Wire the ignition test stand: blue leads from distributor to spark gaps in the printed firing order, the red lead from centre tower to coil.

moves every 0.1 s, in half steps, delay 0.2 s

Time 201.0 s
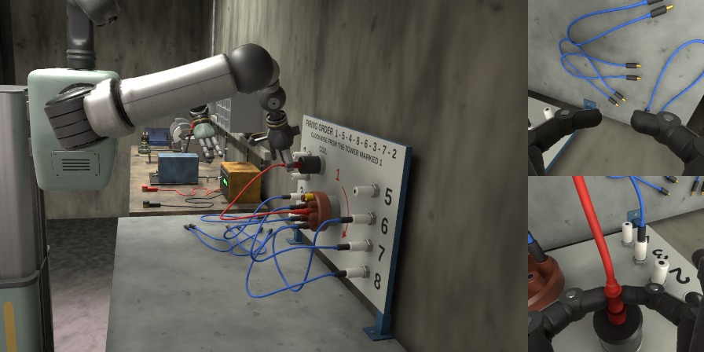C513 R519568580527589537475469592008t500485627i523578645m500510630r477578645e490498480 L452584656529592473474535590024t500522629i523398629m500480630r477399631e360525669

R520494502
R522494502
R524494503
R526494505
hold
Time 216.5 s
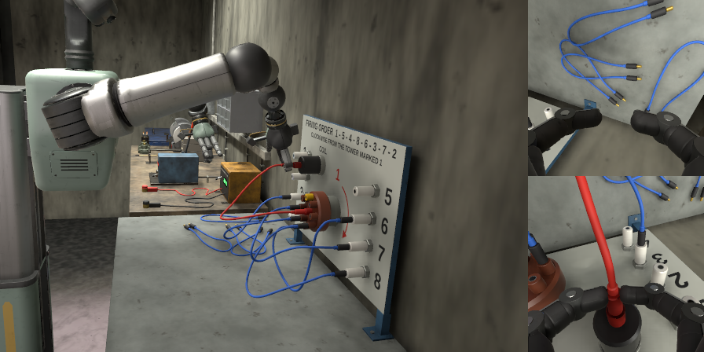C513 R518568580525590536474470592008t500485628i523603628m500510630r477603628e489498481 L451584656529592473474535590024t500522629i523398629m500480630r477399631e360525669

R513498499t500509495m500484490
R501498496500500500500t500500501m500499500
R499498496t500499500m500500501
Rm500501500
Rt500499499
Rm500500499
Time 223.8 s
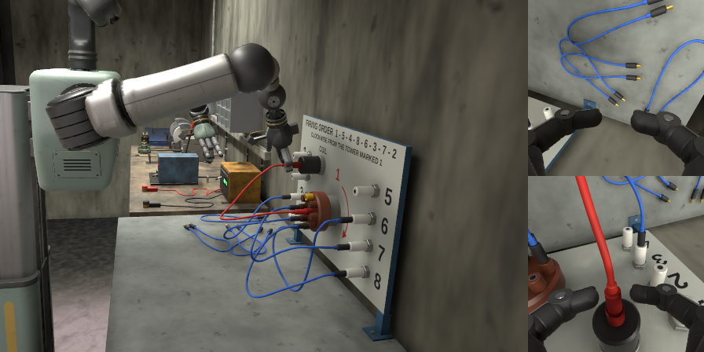C513 R518568580524590536473471592026t500476629i523603629m500520631r477603629e489497481 L452584656529592473474535590024t500522629i523398629m500480630r477399631e359525669

R485478485 L516512511502500499500
R474460468e493474473 L532526526507500498500
R472468432e495478436 L551542542509500496500
R480488396499500502500e500498404 L566554552512500495500
R491506379501498504500e498514389 L576558555516498494500
R496518374501498504500e492522383 L578562556518498495500
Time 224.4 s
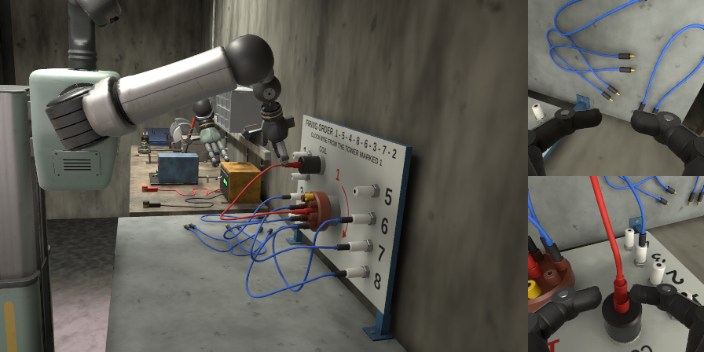C513 R514563575525590536473470592024t500478628i523603629m500520631r477603629e488493472 L457589661530592476475532591024t500522629i523398629m500480630r477399631e365526670

R497524372499498504500e484526383 L576568553519498493500
R496522376499498504500e476528389 L572572548519498493500
R494522376499500504500e467534389 L570580545519498493500
R496522376500500506500e458536392 L571582537517498490500
R496524374500498506500e448536398 L567586527515500492500
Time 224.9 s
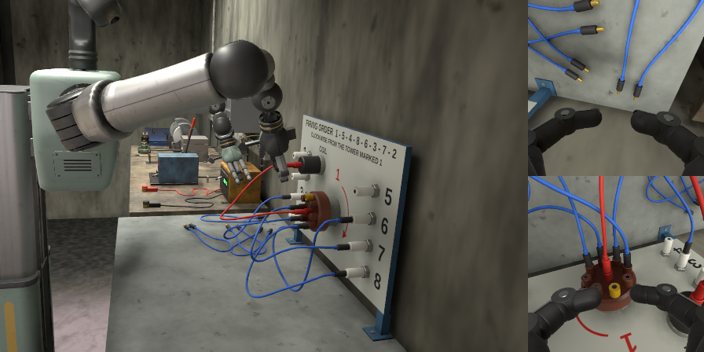C513 R512567539521591537473469591024t500478628i523603629m500520631r477603629e485499439 L480609678534593490475519595024t500522629i523398629m500480630r477399631e384531670

R499522373e439534401 L562584522514500494500
R498522377499500504500 L548566514509498496500
R496522376500500506500 L533548509505498497500
R496522376500498506500 L515526504
R497522379 L502506499502500499500
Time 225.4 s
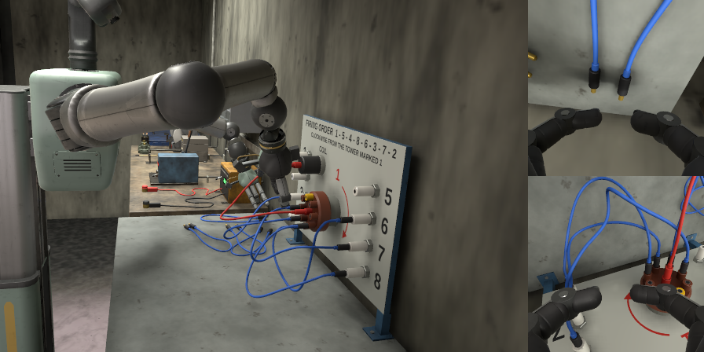C513 R512573505517591537473468591024t500478628i523603629m500520631r477603629e469509410 L498631686539592502475509597024t500522629i523398629m500480630r477399631e401540666

R498522377499500504500 L498496499
R497522379499500504500
R499522379499500504500
R499520387
R499516410499498502500
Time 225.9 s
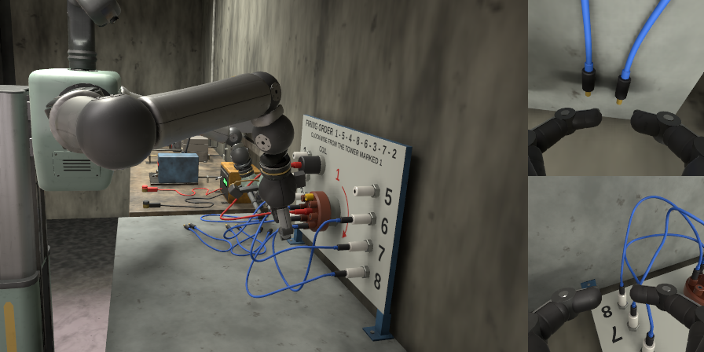C513 R511579474513592538474466590024t500478628i523603629m500520631r477603629e448521393 L500635687539592503475507597024t500522629i523398629m500480630r477399631e404542665

R498512435
R497506466
R498500491
hold
hold
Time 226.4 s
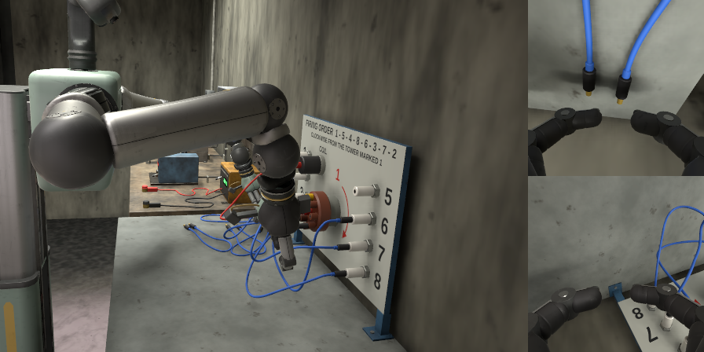C513 R511584449511592539474465590024t500478628i523603629m500520631r477603629e438526389 L500635687539592503475507597024t500522629i523398629m500480630r477399631e404542665

hold
hold
hold
R498498501
hold
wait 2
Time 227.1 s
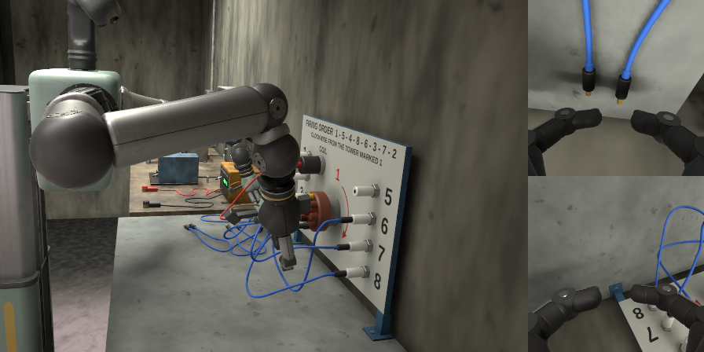C513 R511584449511592538474466590024t500478628i523603629m500520631r477603629e438525389 L500635687539592503475507597024t500522629i523398629m500480630r477399631e404542665

L499516502500504492500
L502532507502508486500
R496498501 L500540508502508486500
L500538506501506488500
L498532506502504492500
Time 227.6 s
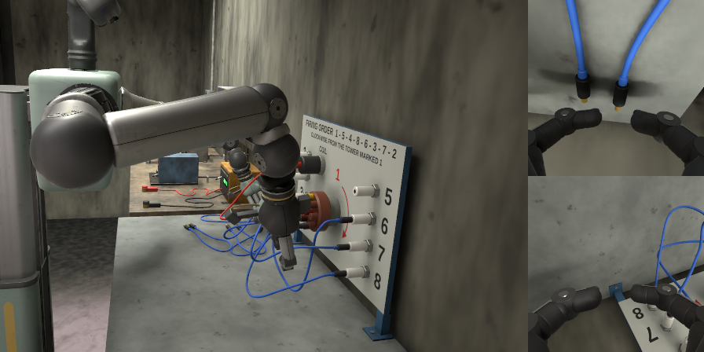C513 R511584449511592538474466590024t500478628i523603629m500520631r477603629e438525389 L501639688545589502479508598024t500522629i523398629m500480630r477399631e403544665

L498526506501502496500
L497520510
L497514512
L496510507
Lm500499501
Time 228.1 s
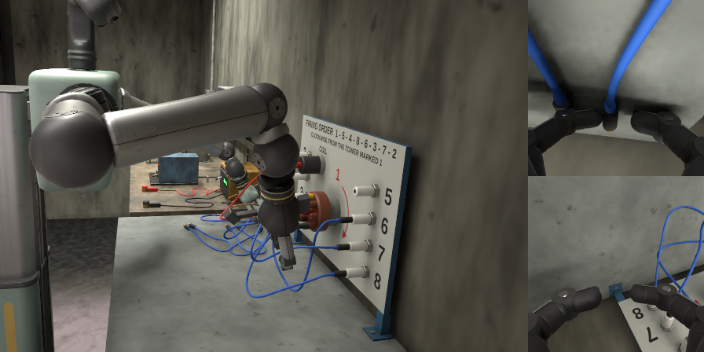C513 R511584449511592538474466590024t500478628i523603629m500520631r477603629e438525389 L501646691550587502482508598024t500522629i523398629m500480630r477399631e403549664

hold
hold
Lt500498501r500498498
Lt500497501
Lt500497501
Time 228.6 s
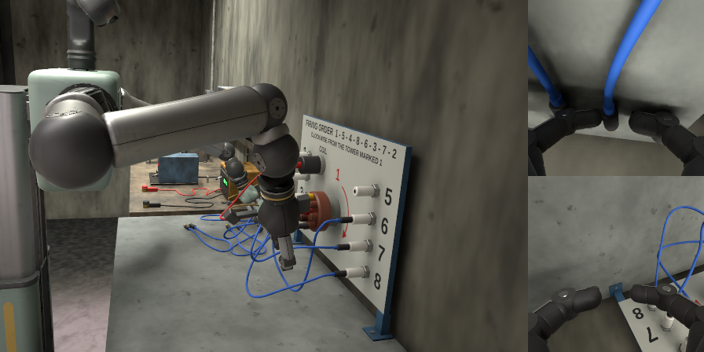C513 R511584449511592538474466590024t500478628i523603629m500520631r477603629e438525389 L501647691550587502482508598022t500520628i523398629m500480630r477399631e403549663

Lt500497501
hold
Lt500498501
Lt500498501
Lt500498501
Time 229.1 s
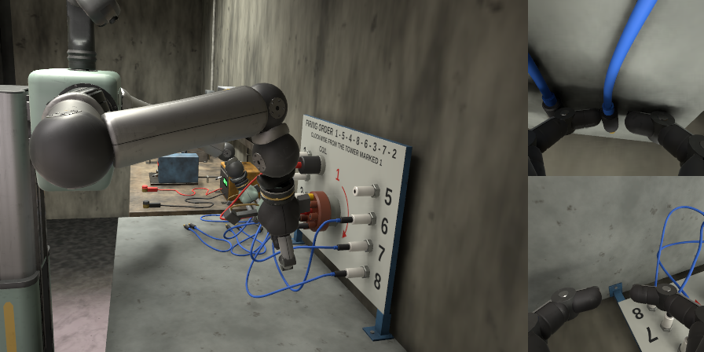C513 R511584449511592538474466590024t500478628i523603629m500520631r477603629e438525389 L501647692550587503482507598020t500517628i523398629m500479631r477400632e403549663

Lt500498501
Lt500498501
Lt500498501
hold
Lt500498501
hold
Lt500498501
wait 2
Lt500498501
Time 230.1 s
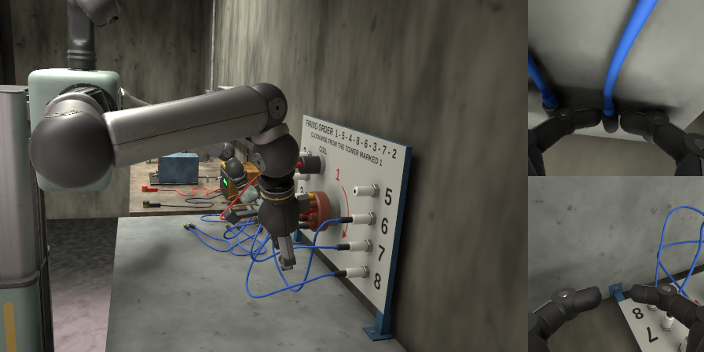C513 R511584449511592538474466590024t500478628i523603629m500520631r477603629e438525389 L501647692549587502482507598015t500512628i523397629m500479631r477400632e403549663

hold
L497506495
Lt500499501
Lt500499501
Lt500503501
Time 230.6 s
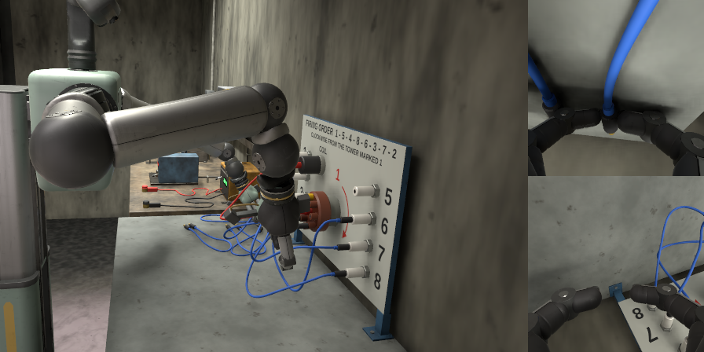C513 R511584449511592538474466590024t500478628i523603629m500520631r477603629e438525389 L501647692550587502482508598013t500510628i523397629m500479631r477400632e403549663

Lt500497498i500502502m500511495r500499499
Lt500490493i500505505m500522487r500501501
Lt500484489i500506505m500528481r500504504
Li500507506m500525484r500506505
Lt500483488m500526483r500507505
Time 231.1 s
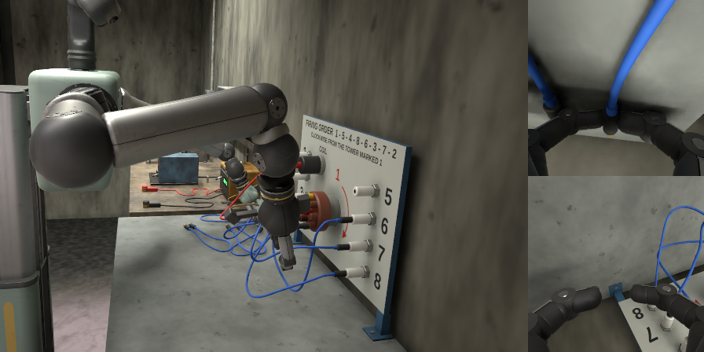C513 R511584449511592538474466590024t500478628i523603629m500520631r477603629e438525389 L501647691549587502482508598009t500510627i523398630m500483629r477402633e403549663

Lr500506504
Li500508507r500505503
Lr500506503
L498504499t500491494i500504503m500516492r500502501
L498500499t500499500i500499500m500502500r500497499
L498498499501500498500t500501500m500500501
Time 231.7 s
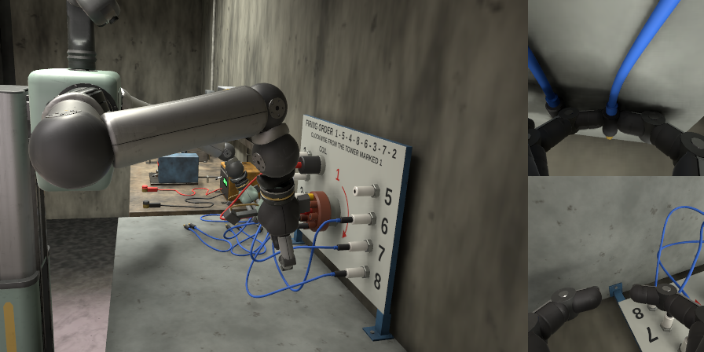C513 R511584449511592538474466590024t500478628i523603629m500520631r477603629e438525389 L501647691549587501482509598008t500509627i523400632m500483629r477413641e403549663

Li500501501m500500499
L498498499t500501500i500501500m500500499
Lt500502500m500500499
L496500499t500505500m500497499
L497504495502498501500t500505500i500498499m500496499
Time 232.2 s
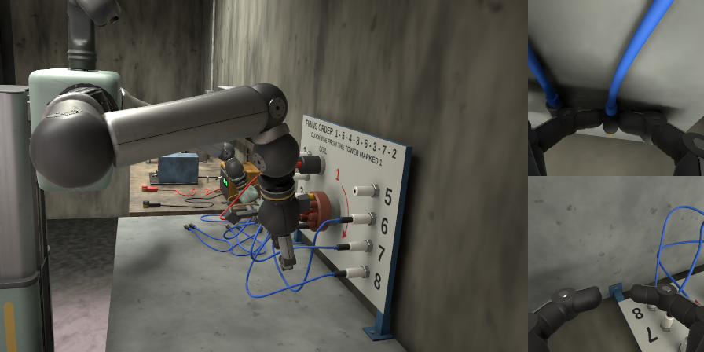C513 R511584449511592538474466590024t500478628i523603629m500520631r477603629e438525389 L501647691550587501482509598012t500511628i523400632m500481630r477409639e403549663

L497506495m500497500
L497506497m500499500
Lm500501500
Li500501501
Li500501501
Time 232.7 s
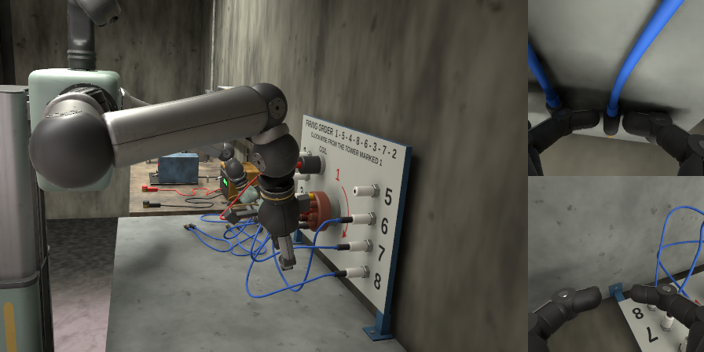C513 R511584449511592538474466590024t500478628i523603629m500520631r477603629e438525389 L501647691550587502481509598019t500515627i523399631m500478629r477409639e403549663

Lt500500503i500498498m500501502r500488490
Lt500499503m500503502
Li500499499m500504501
Lt500498501m500505500
Lt500498501m500505500
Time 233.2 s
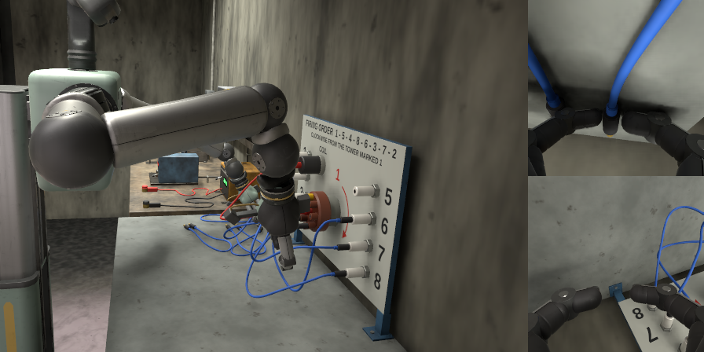C513 R511584449511592538474466590024t500478628i523603629m500520631r477603629e438525389 L500647691550587502481508598015t500514628i523397629m500481631r477400631e402549664

L497506495m500501500
Lt500497498i500502502m500509495r500502502
Lt500491494i500506505m500520487r500506505
Lt500485489m500528479
Li500506505m500526482r500506505
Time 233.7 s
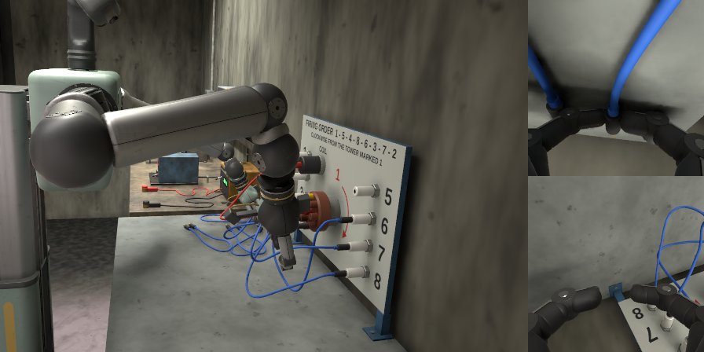C513 R511584449511592538474466590024t500478628i523603629m500520631r477603629e438525389 L500647691550587503481508598010t500512627i523398630m500485630r477398630e402549664

Lt500484489i500506505m500527481r500506505
Li500506505r500507505
Li500506505r500507505
Li500506505r500507504
Lr500507504
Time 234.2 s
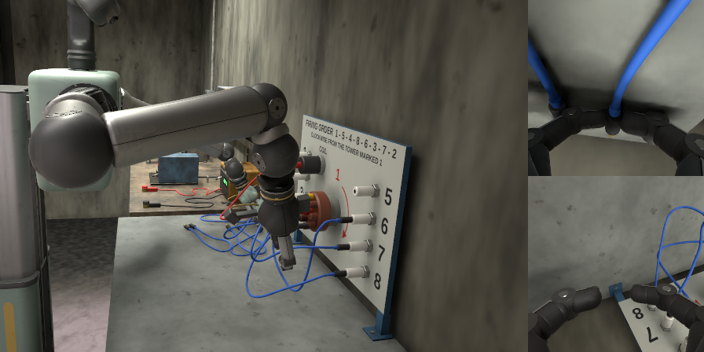C513 R511584449511592538474466590024t500478628i523603629m500520631r477603629e438525389 L500647690550587502481509598008t500512627i523400631m500486630r477408638e402549664

L497492497
L497464497i500508506r500506503
L497430497502500501500i500508506r500505503
L491400489t500486491i500507505m500524484r500505503
L488384482t500489494i500507504m500519489r500505502
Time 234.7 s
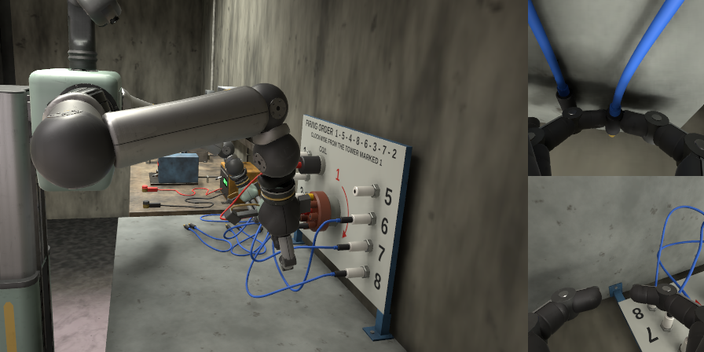C513 R511584449511592538474466590024t500478628i523603629m500520631r477603629e438525389 L500642690549587502481508598008t500512627i523406637m500486630r477417643e401548664

L487382480494500498500t500489493i500506504m500520488r500502501
L487380480489500495500t500487491m500522485
L487382482487500494500t500485490i500504502m500525483r500501500
L485382479484498489500t500484488i500501500m500527480r500501500
L484384477481498486500
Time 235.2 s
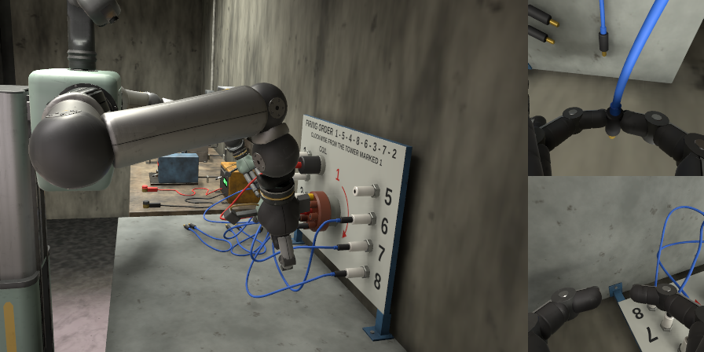C513 R511584449511592538474466590024t500478628i523603629m500520631r477603629e438525389 L497611685552586498481513597008t500512628i523414642m500486630r477421645e390536669

L482382474482500484500t500482488i500502501m500528480
L482384470480500482500i500504502
L480386467478498481500
L477390464478498481500
L476388462478500481500
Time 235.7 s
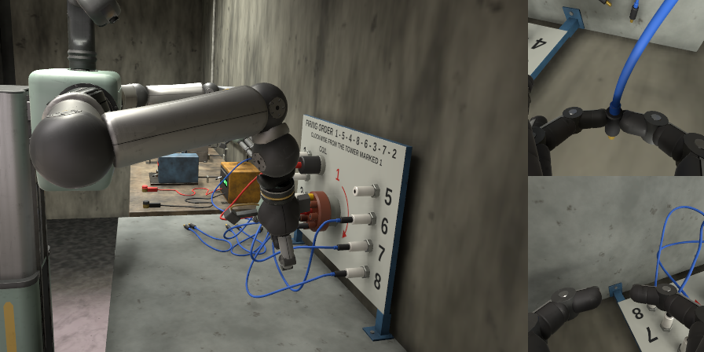C513 R511584449511592538474466590024t500478628i523603629m500520631r477603629e438525389 L493579678564576486483532593008t500512628i523418644m500486630r477423645e376529671

L474390459478500481500
L475394457478500483500i500502500
L471394454476502483500
L472396452476502483500i500502501
L472394452474500482500
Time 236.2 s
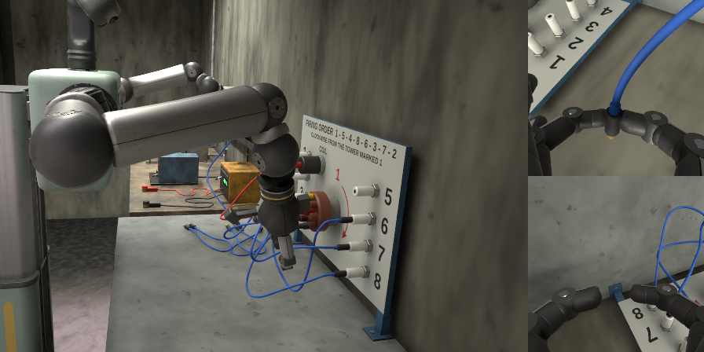C513 R511584449511592538474466590024t500478628i523603629m500520631r477603629e438525389 L487549666576559472489553584008t500511628i523421645m500486630r477422645e363525670

L473396451472502482500
L473402442470504481500e463502490
L478432431464504481500e460510488
L490492420456508487500
L502544420455512491500
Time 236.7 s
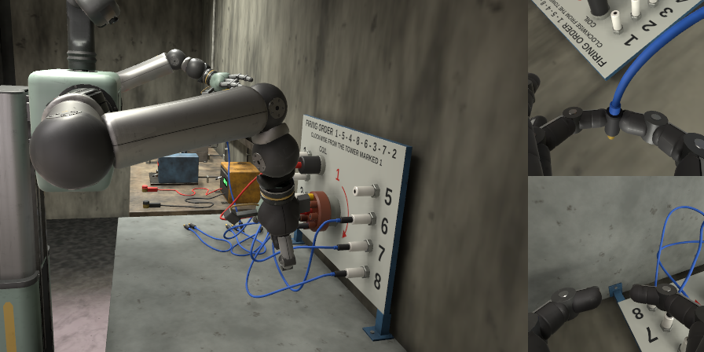C513 R511584449511592538474466590024t500478628i523603629m500520631r477603629e438526389 L481521652584536459501574568008t500511628i523422645m500486630r477422645e351523667

L512586437463512498500
L516604451470510502500
L517610455474510503500t500484488i500501500m500527481
L517610455477510502500t500487491i500502501m500523486r500503501
L517608455479510502500t500490494i500504501m500517490r500505502
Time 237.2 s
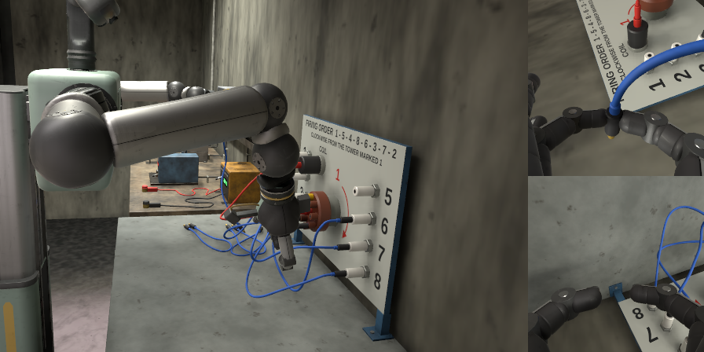C513 R511584449511592538474466590024t500478628i523603629m500520631r477603629e438525389 L483539633580516442509592538008t500511628i523422645m500486630r477422645e346525666

L517606455478508504500t500492495i500503501m500514493r500503501
L517608455478508504500i500501500r500499500
L517606455478510504500i500498499
L519606456480510505500
L519608456480508505500e592552499
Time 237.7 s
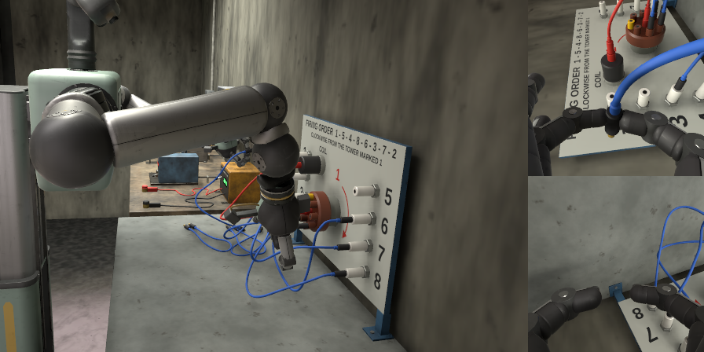C513 R511584449511592538474466590024t500478628i523603629m500520631r477603629e438525389 L489569620574505433508598516008t500512628i523426646m500486631r477425646e361531670

L518608453480508505500i500498499m500514492r500499499
L520606454482508505500
L523606455484508506500
L536598460485508502500
L556588470482506499500
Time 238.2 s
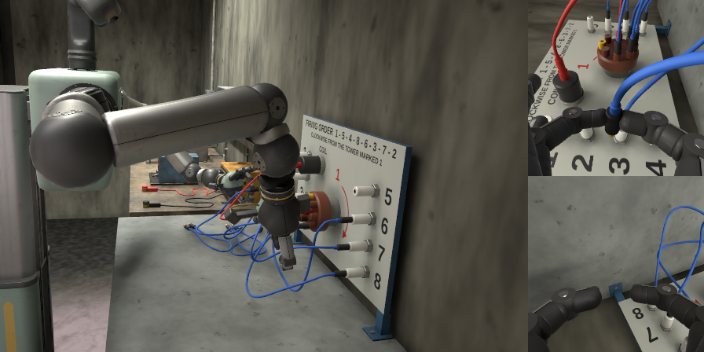C513 R511584449511592538474466590024t500478628i523603629m500520631r477603629e438525389 L494599608567495426504600497008t500512628i523423645m500486631r477423645e385547668

L566568479482504497500t500491494m500516491
L564536493488500499500
L546508505t500489493m500519489
L521498506498498499500
Lt500491494i500501501m500516491r500501500
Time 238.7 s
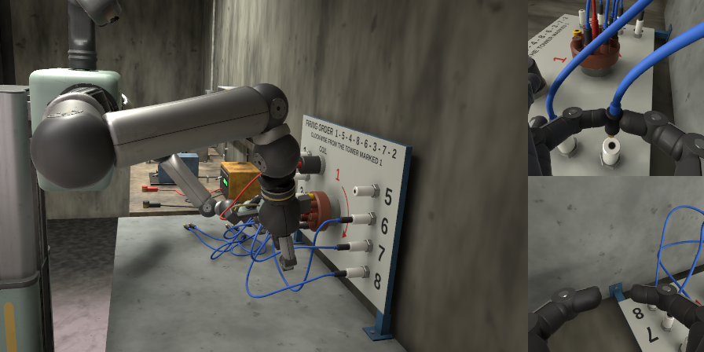C513 R511584449511592538474466590024t500478628i523603629m500520631r477603629e438525389 L510617602564484425504599483008t500512628i523423645m500486631r477423645e404573652

Lt500490494m500517490
L498498501
Lt500492495m500514492
Lr500499500
L499498502i500499499
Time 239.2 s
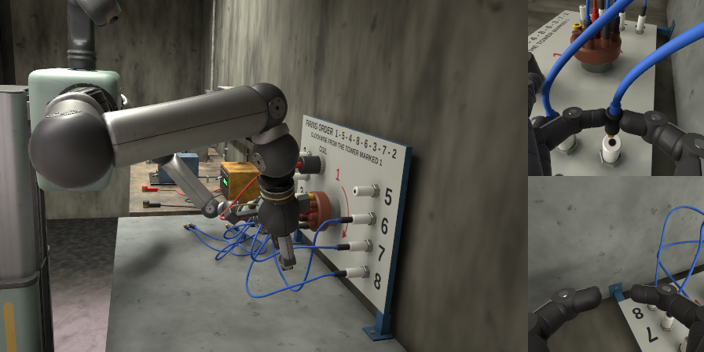C513 R511584449511592538474466590024t500478628i523603629m500520631r477603629e438525389 L511617603564484425505598483008t500512628i523424646m500486631r477424645e406575650

L499498504
hold
hold
Li500495498r500494497
Li500485492r500484491
Li500482489r500482489
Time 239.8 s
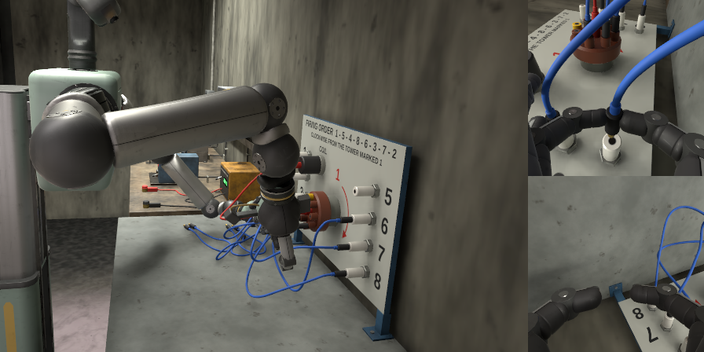C513 R511584449511592538474466590024t500478628i523603629m500520631r477603629e438525389 L512617603564484425505598483008t500512628i523423645m500486631r477422645e406575650

Li500482488r500483488
Li500486490r500487491
Li500491493
hold
Lr500499499
